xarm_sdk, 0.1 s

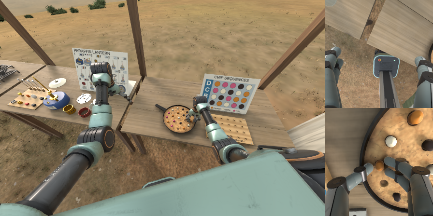R 511 -356 38, 0 0 -100, 41 91 0, 19, tips 0 -19 145, 12 17 146, -12 18 146. L 628 151 267, 0 0 -100, 0 -100 0, 126, tips 0 75 145, 12 -74 147, -12 -74 147. Base. Camera 128 -18 793, 59 -14 -79, -23 -97 0
right.set_servo_cartesian([511.4, -355.6, 38.5, 179.9, 0.0, 156.0])
right.set_gripper_position(128)
right.move_thumb(0.0, -18.7, 145.1)
right.move_index(11.5, 17.3, 146.2)
right.move_middle(-11.5, 17.5, 146.3)
left.set_servo_cartesian([628.3, 150.9, 267.1, -179.9, 0.1, 0.1])
left.set_gripper_position(850)
left.move_thumb(0.0, 75.1, 145.4)
left.move_index(11.5, -74.1, 146.5)
left.move_middle(-11.5, -74.1, 146.5)
base.move(0.0, 0.0, 0.0)

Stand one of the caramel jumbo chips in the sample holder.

right.set_servo_cartesian([511.1, -355.8, 38.0, 179.9, 0.0, 156.0])
right.set_gripper_position(100)
right.move_thumb(0.0, -15.7, 145.2)
right.move_index(11.5, 14.3, 146.2)
right.move_middle(-11.5, 13.5, 146.3)
left.set_servo_cartesian([628.2, 150.7, 267.0, -179.9, 0.1, 0.1])
base.move(0.2, 0.1, 0.0)
